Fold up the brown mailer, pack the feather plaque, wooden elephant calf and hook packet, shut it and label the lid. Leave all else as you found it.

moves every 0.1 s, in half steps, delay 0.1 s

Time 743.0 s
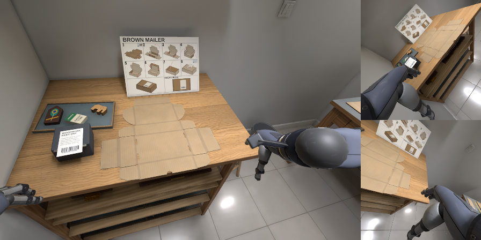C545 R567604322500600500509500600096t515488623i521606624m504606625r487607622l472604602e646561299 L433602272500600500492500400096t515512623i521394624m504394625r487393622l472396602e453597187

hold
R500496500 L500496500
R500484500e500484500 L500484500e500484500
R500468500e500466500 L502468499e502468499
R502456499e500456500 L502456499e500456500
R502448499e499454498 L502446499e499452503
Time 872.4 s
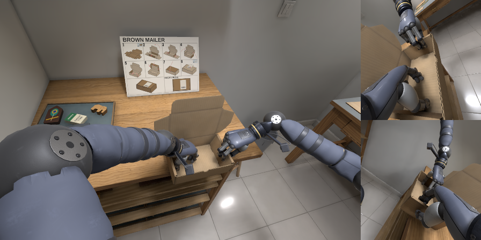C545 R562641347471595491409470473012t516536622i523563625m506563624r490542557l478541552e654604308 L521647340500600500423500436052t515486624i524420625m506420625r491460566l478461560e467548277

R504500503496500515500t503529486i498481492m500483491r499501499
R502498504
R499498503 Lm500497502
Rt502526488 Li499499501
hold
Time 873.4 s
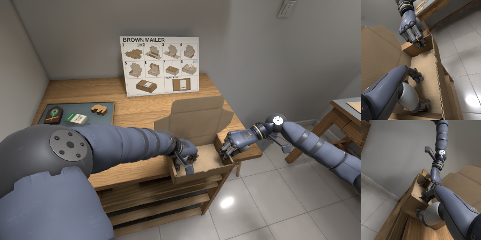C545 R562641347471595491409469473006t516536622i522558624m507558623r489543556l478542551e654605307 L522647340500600500423500436051t515487624i523421626m506420625r491460566l478461560e467548277

R483498497509500469500t500499499i500505500m501505500 Li499498500
R486504498508500471500t500501499i500505501m501505501
R488506499506500477500i500502500m500503500e483476520 Li500498500
R491506500504500485500t500505498
hold
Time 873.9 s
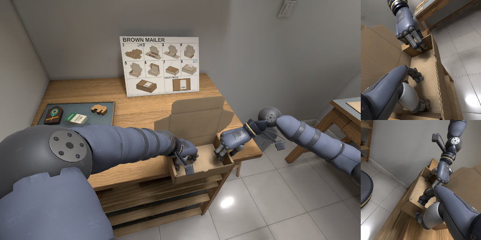C545 R560641347493600498404492472019t516529623i522562623m507564623r489543556l478542551e649599312 L521647340500600500423500436052t515487624i524420625m506420625r491460566l478461560e467549277

Rt500507497
Rt500509497 Lm501496502
Rt499502500i502504502m499502502r500498507l501498506
Rt499496502i502502502m499500503r501498510l501497509
R498502501i501500502
R504504503498500501500i500497501m500496501l500500503 Li499498500
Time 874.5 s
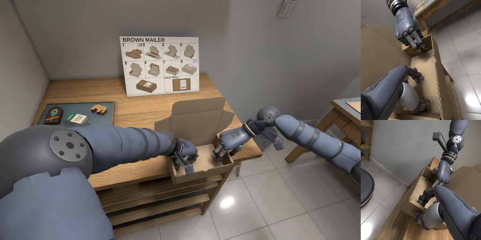C545 R560641346493600498404493472024t515525624i524565625m506565625r490540564l479539558e649599312 L521647340500600500423500436052t515487624i524420625m506419625r491460566l478461560e467548277

R507504505498500505500t500499500i500495500m500495500
R510504506496500511500i500494500m500494500
R510502506495500516500i500494499m500494499
R511502504492500524500i500494500m500494500
R512504505490500529500i500495500m500495500 Li500499500
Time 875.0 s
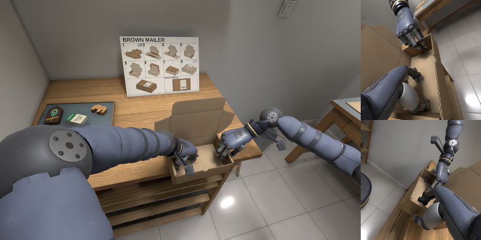C545 R561641347485599496405484472019t515524624i524558626m506558626r490541566l478539559e652601310 L521647340499600501423500436053t515487624i523419625m506419625r491460566l478461560e467548277

R510504506492500529500i500495500m500495500 Lm501497501
R507504505494500525500t501508499i499496498m500496498
R504506504496500515500t502521495i497490496m499490494r500500498l501500498
Rt503534488i496484492m498484490r500500497l501500497 Li500500501
Rt504533484i495481490m498482488 Li500501500m501498502
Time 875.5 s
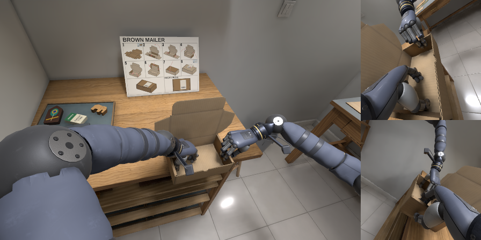C545 R562641347462592489412461474006t516533623i524554625m506554625r490541565l479539558e655607306 L521647340499600500423500436053t515487624i523418625m507419625r491460566l478461560e467548277

Rr500500497l501500497
Rt503533484i493479490m495479488r499500497 Li500501500
Rl500500498 Lm500498502
Rt503531485i493480491m497480489r500500497l500500498 Lt500499500
R499502503502500486500t503525490i495483493m498483491l500500498 Li500501500
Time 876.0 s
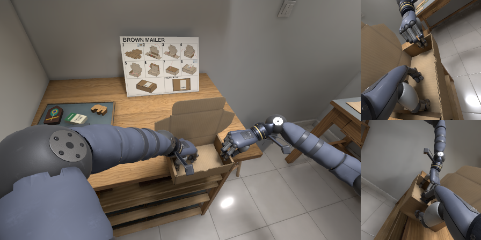C545 R562641347462592489412461474004t516535623i524553625m507553626r490540561l479539555e655607306 L521647340499600501423500436053t515487624i524419625m507419625r491460566l478461560e468548277

R496504502507500470500t502520492i496486494m498486492r500501497l500501498 Li500502500
R494508501511500463500t502517494i496488495m499488493l500501498
R494514501511500463500t502515495i497489495m498489494
R498522501506500475500t501514495i497491496m496491495r500501499l500501499e486480516
R502530504501500488500t501514496i498492497m497492497
